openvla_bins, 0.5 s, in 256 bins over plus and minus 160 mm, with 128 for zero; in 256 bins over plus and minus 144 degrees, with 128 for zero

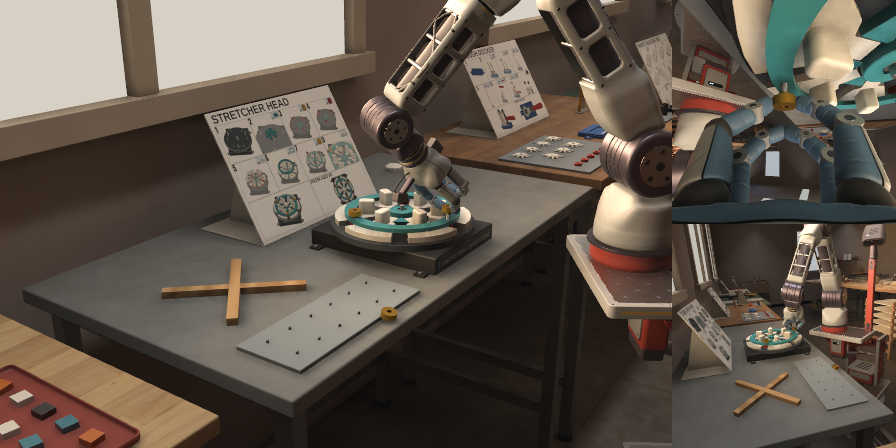R 231 -50 1516, 56 52 64, -62 -25 74, 21, tips 18 -18 146, 18 19 146, -18 6 142, -18 -6 142. Base. Camera 584, -2 -94 -34

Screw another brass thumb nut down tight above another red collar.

128 134 130 128 128 128 30 128 115 133 128 147 136 128 136 132 128 120 132 128 128 128
